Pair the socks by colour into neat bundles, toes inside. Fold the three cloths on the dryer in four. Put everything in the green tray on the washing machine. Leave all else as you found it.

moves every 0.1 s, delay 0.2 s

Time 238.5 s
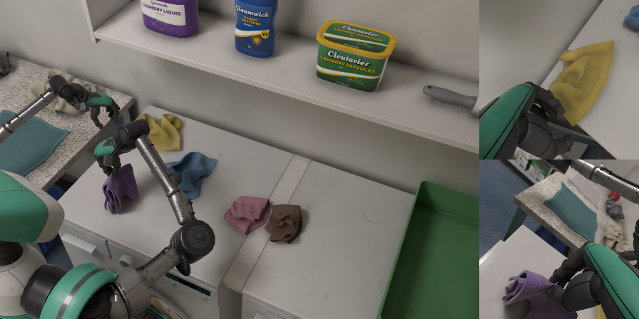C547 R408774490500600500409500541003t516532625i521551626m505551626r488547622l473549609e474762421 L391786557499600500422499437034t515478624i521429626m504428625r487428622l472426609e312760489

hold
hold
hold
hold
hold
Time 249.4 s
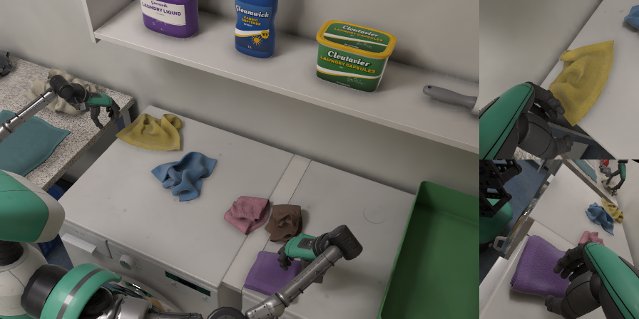C547 R538786418500600499418501558035t515521625i521572625m504572625r487572622l472574610e496757359 L391786557499600500422499437034t515478624i521429626m504428625r487428622l472426609e312759489

R488493509501509501500
R493496505501505501500
hold
hold
hold
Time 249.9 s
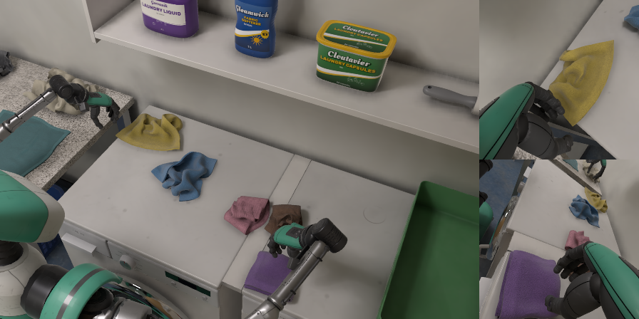C547 R532782422500600500428500569035t515521625i521572625m504572625r487572622l472574610e495756353 L391786557499600500422499437034t515478624i521429626m504428625r487428622l472426609e312759489

R497499504500501500500
R493499509500503500500
R488498515500504500500
R484497520500505500500
R480496526500507500500
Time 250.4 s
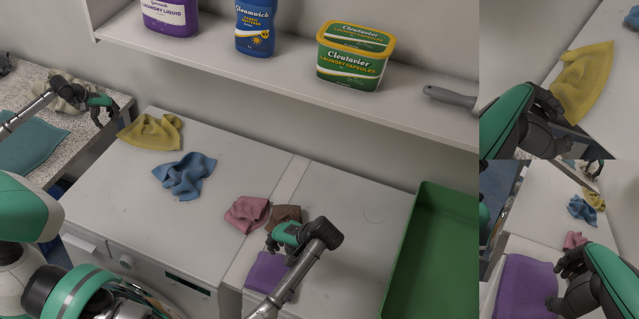C547 R530782424500600500430500571035t515521625i521572625m504572625r487572622l472574610e495756353 L391786557499600500422499437034t515478624i521429626m504428625r487428622l472426609e312759489

R477496529500508500500
R476496530500508500500
R476496530501507500500
R476496530501507500500
R476497530501507500500
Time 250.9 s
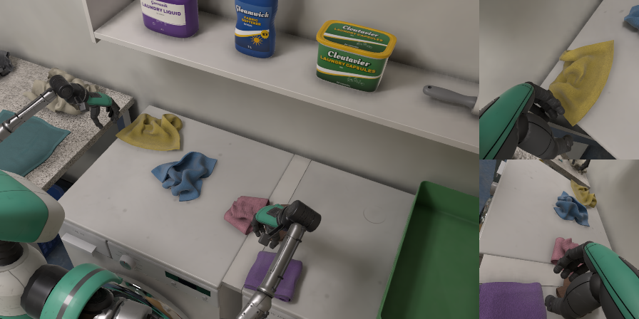C547 R520780438500600499439501579035t515521625i521572625m504572625r487572622l472574610e495756354 L391786557499600500422499437034t515478624i521429626m504428625r487428622l472426609e312759489

R476497530500507500500
R476497530500507500500
R476498530500507500500e502501516
R476498530501507500500
R476498530501507500500
